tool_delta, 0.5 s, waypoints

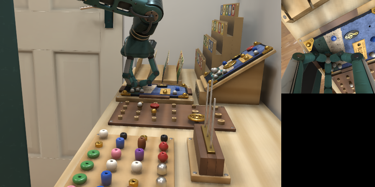R -7 229 892, 0 100 0, 48 0 -88, 12, tips 0 -14 136, 12 7 136, -13 7 136. Base. Camera 248, 0 27 96, 100 -2 0

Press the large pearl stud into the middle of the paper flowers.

R500500503500500500488t500503499i498499499m504500498 B500500500
